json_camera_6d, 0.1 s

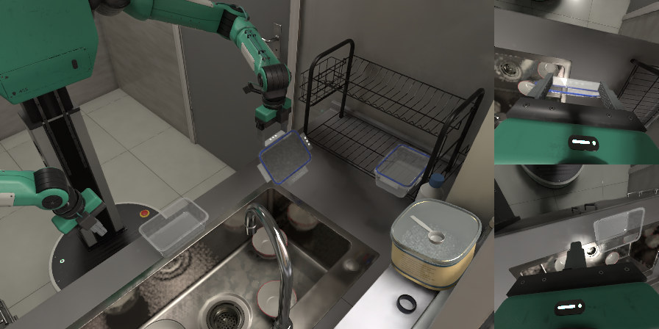R -377 169 1022, 23 56 80, 69 -67 28, 0. L 81 -90 1242, 3 73 69, 72 -50 49, 91. Camera 963, -2 -73 -68
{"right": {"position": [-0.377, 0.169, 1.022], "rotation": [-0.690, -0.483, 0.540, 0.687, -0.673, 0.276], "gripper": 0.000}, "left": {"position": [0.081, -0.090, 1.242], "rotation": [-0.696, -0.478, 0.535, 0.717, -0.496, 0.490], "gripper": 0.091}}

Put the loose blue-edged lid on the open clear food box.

{"right": {"position": [-0.377, 0.169, 1.022], "rotation": [-0.690, -0.483, 0.540, 0.687, -0.673, 0.276], "gripper": 0.000}, "left": {"position": [0.039, -0.070, 1.211], "rotation": [-0.696, -0.476, 0.537, 0.717, -0.493, 0.492], "gripper": 0.070}}
